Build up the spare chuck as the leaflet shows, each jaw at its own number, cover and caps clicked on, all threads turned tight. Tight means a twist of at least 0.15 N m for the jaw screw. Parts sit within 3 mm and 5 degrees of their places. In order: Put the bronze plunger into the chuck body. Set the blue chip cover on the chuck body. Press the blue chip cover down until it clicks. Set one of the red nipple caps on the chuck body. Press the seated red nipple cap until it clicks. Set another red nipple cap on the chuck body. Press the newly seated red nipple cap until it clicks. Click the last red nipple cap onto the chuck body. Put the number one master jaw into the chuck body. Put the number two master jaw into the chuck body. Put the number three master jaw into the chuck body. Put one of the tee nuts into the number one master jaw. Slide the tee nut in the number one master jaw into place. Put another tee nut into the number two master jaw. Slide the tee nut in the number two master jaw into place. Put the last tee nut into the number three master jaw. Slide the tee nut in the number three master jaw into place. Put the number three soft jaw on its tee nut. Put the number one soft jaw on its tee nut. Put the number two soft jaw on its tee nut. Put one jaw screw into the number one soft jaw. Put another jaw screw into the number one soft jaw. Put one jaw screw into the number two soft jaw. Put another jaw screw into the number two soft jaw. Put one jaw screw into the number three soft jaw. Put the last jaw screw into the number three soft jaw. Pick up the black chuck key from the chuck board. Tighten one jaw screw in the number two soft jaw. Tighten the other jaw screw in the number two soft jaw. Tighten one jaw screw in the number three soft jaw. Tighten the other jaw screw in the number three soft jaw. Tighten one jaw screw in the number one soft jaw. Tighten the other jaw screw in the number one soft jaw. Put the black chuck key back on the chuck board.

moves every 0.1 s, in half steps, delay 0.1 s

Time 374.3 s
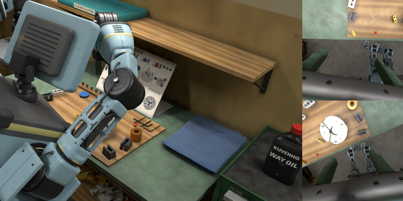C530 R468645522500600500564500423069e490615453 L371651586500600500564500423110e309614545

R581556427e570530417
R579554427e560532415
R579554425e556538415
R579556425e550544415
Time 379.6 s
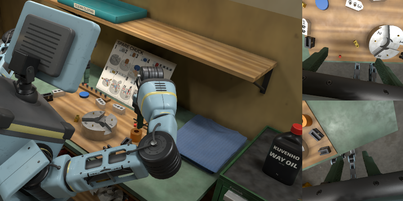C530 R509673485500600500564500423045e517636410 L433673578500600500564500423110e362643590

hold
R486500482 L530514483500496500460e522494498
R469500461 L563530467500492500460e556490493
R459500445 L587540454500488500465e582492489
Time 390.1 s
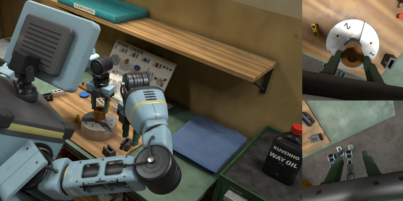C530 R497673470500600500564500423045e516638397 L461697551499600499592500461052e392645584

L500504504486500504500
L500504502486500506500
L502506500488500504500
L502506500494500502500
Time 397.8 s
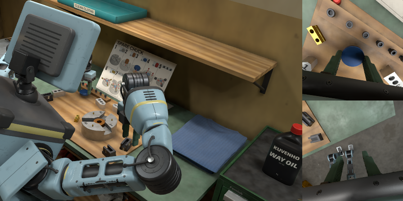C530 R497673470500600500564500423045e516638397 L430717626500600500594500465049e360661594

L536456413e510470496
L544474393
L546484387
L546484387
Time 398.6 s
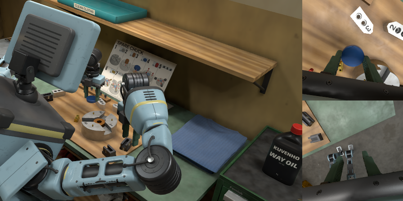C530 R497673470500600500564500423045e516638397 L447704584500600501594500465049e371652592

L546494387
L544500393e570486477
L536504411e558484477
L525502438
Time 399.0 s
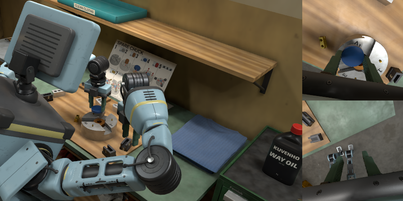C530 R497673470500600500564500423045e516638397 L457703559500600501594500465049e386648588

L511502468
hold
hold
hold
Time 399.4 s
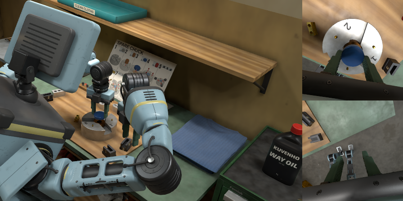C530 R497673470500600500564500423045e516638397 L461703551500600500594500465049e392647585

hold
L500504500
L500510500
L500512500
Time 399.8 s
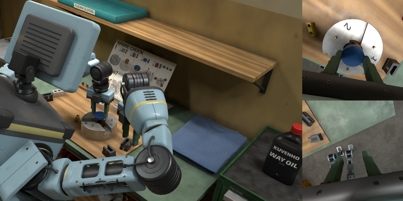C530 R497673470500600500564500423045e516638397 L461704551500600500594500465049e392647585

L500510500
L500510500
L500510500
L500510500
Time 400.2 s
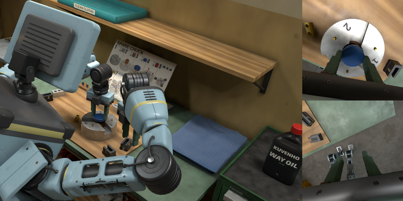C530 R497673470500600500564500423045e516638397 L461706551500600500594500465049e392649585

L500510500
L500510500
L500510500
hold
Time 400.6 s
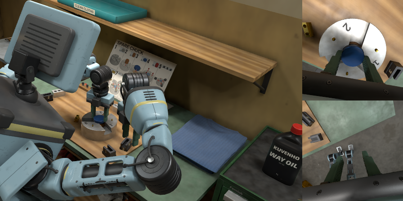C530 R497673470500600500564500423045e516638397 L461708551500600500594500465049e393650586

L500502500
hold
hold
L500500500500500500513
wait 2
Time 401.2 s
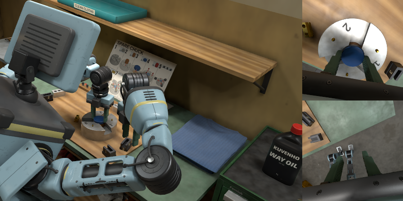C530 R497673470500600500564500423045e516638397 L461709551500600500594500465049e393650586

hold
L500496500
L500488500
L500486500
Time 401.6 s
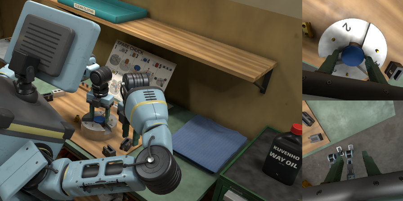C530 R497673470500600500564500423045e516638397 L461709551500600500594500465062e393650586

L500492502
hold
hold
L500500500500500500468
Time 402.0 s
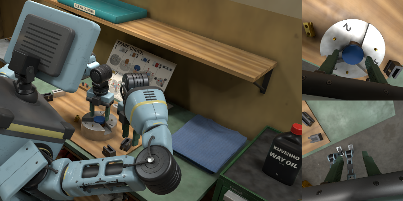C530 R497673470500600500564500423045e516638397 L461707551500600500594500465062e392649586

hold
hold
hold
L500502500
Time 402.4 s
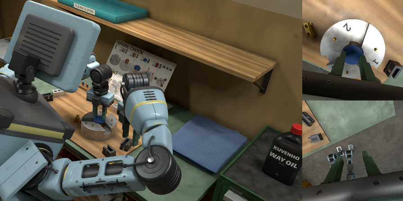C530 R497673470500600500564500423045e516638397 L461707551500600500594500465030e392649586

L500510500
L500520500
L500524500
L500530500
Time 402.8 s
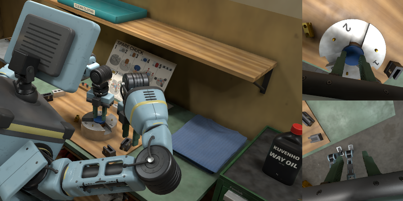C530 R497673470500600500564500423045e516638397 L461708551500600501594500465030e392650586

L500530500
L500528500
L500512500
L500496500e498490498
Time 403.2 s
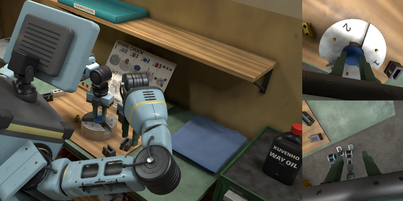C530 R497673470500600500564500423045e516638397 L461708551500600501594500465030e393650586

L500492500
R500498500500498500500 L500492500
hold
hold
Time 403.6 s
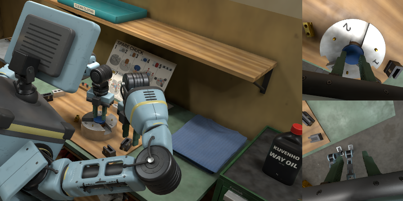C530 R497673470500600500564500423045e516638397 L461707551500600500594500465030e392649585

L502494500
L504488502
L520476508500504500500
L542472515500510500500
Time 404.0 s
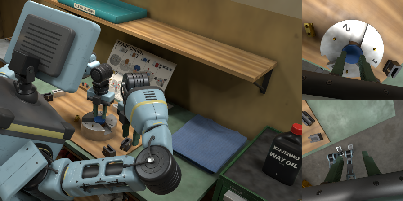C530 R497673470500600500564500423045e516638397 L462705551500600500593500464030e393648585

L568490525500516500500
L587514530500522500500
L595524534500524500500e567522465
L597526536500524500500e575522455
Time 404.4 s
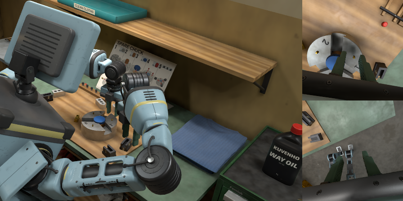C530 R497673470500600500564500423045e516638397 L477704557500600500588500452030e402650581

L593528536500522498500e573524451
L589530534502522498500
L573524527502518498500
L550518519502512498500
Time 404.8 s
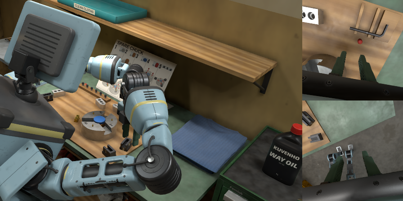C530 R497673470500600500564500423045e516638397 L497710564500600499579500438030e418655570

L528510511502506498500
R498500500
hold
L500500500500500500500
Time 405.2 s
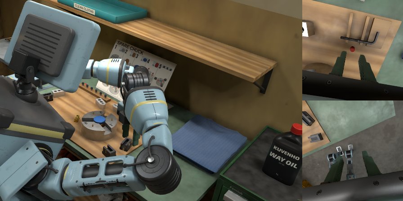C530 R497673470500600500564500423045e516638397 L502712566500600500576500435030e425658563

hold
L500500500
L500502500
L500524500
L500550500
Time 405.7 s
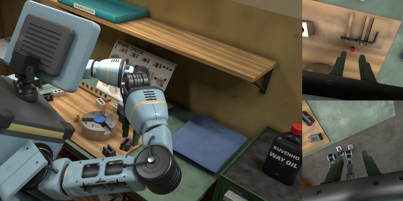C530 R497673470500600500564500423045e516638397 L502712566500600500576500435030e425659563

L498556500
L500546500
L500528500
hold
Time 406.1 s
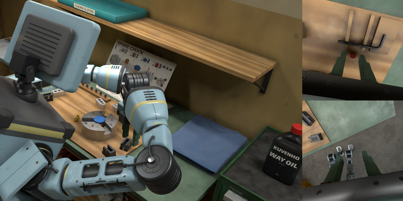C530 R497673470500600500564500423045e516638397 L502722566500600500576500435030e425664564

hold
L500500500500500500470
hold
hold
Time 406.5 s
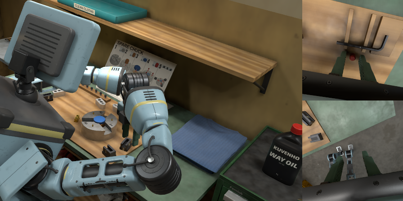C530 R497673470500600500564500423045e516638397 L502723566500600500576500435027e425665564

hold
hold
hold
L500480500
L496460498
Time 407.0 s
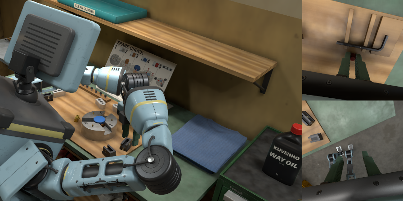C530 R497673470500600500564500423045e516638397 L502723566500600500576500435013e425665564

L480446490e480462518
L458444479e461456537
L435448471e445458547
L423454463e437462549
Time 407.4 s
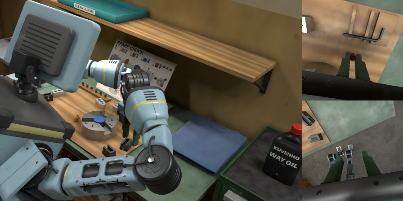C530 R497673470500600500564500423045e516638397 L497713564501600500576500435013e420658568

L419458459e437464543
L421466459
L437476467
L458484479
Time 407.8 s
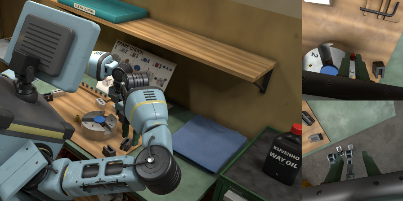C530 R497673470500600500564500423045e516638397 L480704556501600501576500435013e407650578

L480494490
L494498496
hold
hold
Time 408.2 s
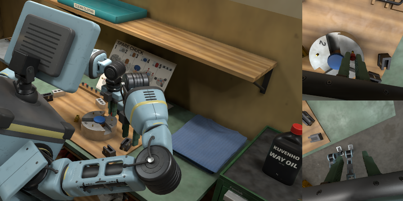C530 R497673470500600500564500423045e516638397 L475702553500600500576500435013e403649580

hold
L500504500
L500510500
L500512500
L500510500
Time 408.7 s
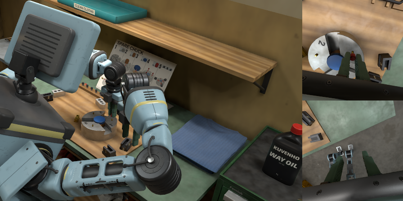C530 R497673470500600500564500423045e516638397 L475703553500600500576500435013e403650580

L500510500
L500512500
L500512500
L500510500
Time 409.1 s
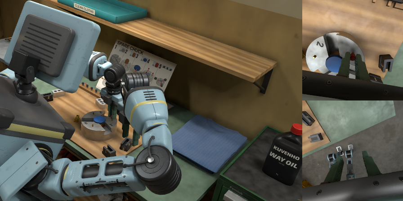C530 R497673470500600500564500423045e516638397 L475706552500600500576500435013e403651580

L500510500
L500510500
hold
hold
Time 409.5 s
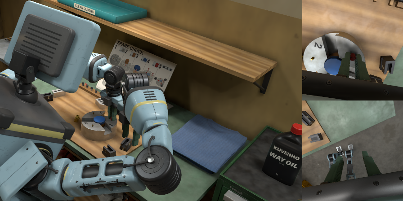C530 R497673470500600500564500423045e516638397 L475708552500600500576500435013e403652581

hold
L500500500500500500511
hold
hold
hold
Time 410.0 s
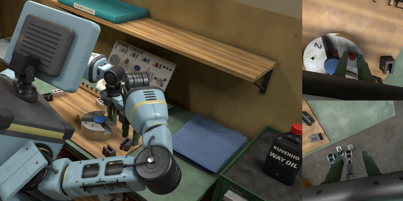C530 R497673470500600500564500423045e516638397 L475708552500600500576500435024e403652581

L500494500
L500482500
L500480500
L500490498
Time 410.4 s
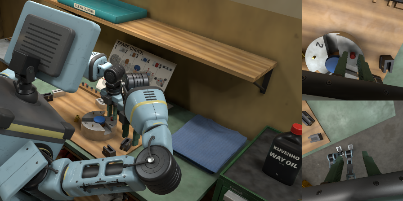C530 R497673470500600500564500423045e516638397 L475705553500600500576500435024e403651581

hold
hold
L500500500500500500476
hold
hold
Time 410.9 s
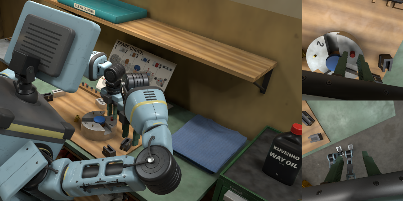C530 R497673470500600500564500423045e516638397 L475705552500600500576500435024e403651580

hold
L500502500
L500510500
L500520500
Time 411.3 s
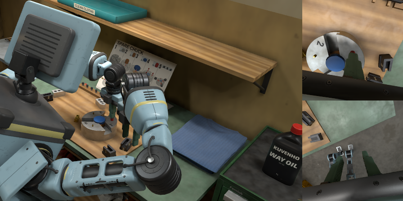C530 R497673470500600500564500423045e516638397 L475705552500600500576500435000e403651580

L500524500e502504500
L500530500
L500532500
L500528500
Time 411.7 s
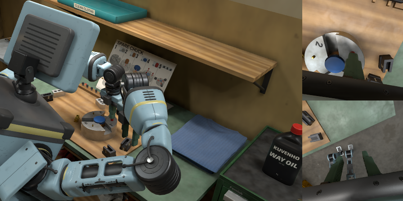C530 R496673470500600500564500423045e516638397 L475706552501600500576499435000e403651580

L500510500
L500494500
L500490500
hold
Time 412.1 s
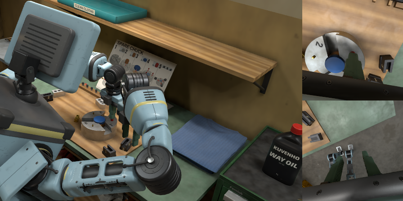C530 R497673470500600500564500423045e516638397 L475706552500600500576500435000e403651580

hold
hold
R526512478 L500496502
R553524453e499534442 L498488504500500500530
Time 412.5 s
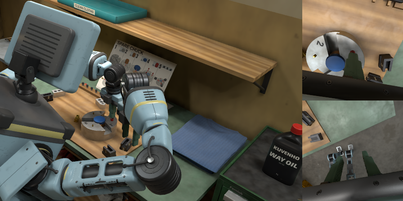C530 R497673470500600500564500423045e516638397 L475705552500600500576500435000e403650580

R571532433e493542426 L488468522
R581536425e487546422 L475454546
R585540422 L457458571
R585538424 L448468585
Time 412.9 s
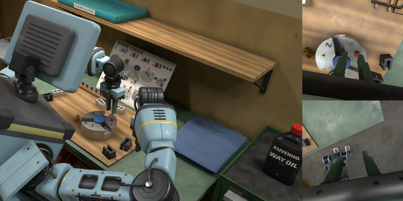C530 R512679457500600500564500423045e515647382 L472699557500600500576500435030e399648582

R585538424 L448472591e436494525
R583538424 L450474589500500502500e440492519
R567530439500498500500 L459480571
R547520457 L471486549
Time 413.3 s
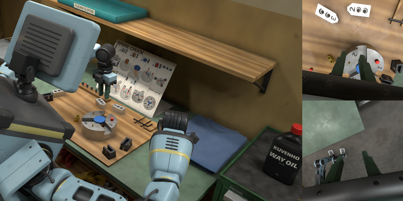C530 R530688440500600500564500423045e510657369 L461692576500600500576500435030e385647588

R526510480 L486494524
R508504494 L496498508
L500500500
hold
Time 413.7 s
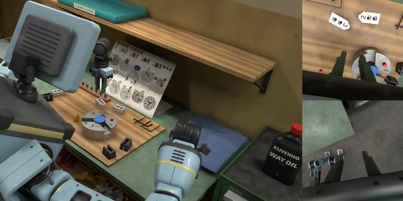C530 R536691434500600500565500424045e508660366 L457690583500600500576500435030e381647589

hold
B500502500
B500506500
B500511500
B501516500
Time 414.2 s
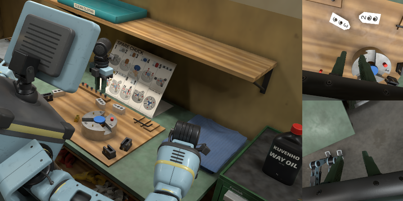C530 R536691435500600500565500424045e508660367 L456690583500600500576500435030e380647590

B501520499
B501523499
B501527499
B501530500
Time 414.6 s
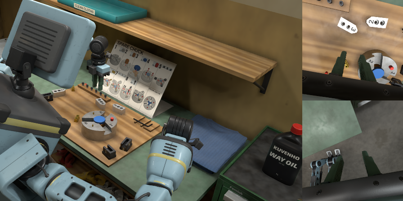C530 R531691442500600500565500424045e503660373 L451690590500600500576500435030e376647596

B501532500
B501534499
B501536499
B501537499
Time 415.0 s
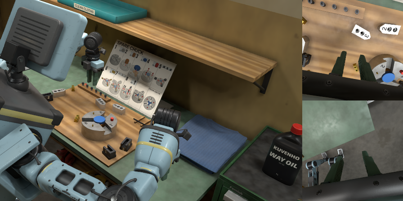C530 R522690452500600500565500424045e494660384 L443690601500600500576500435030e367647607

B501537499
B501537499
B501537499
B502535499
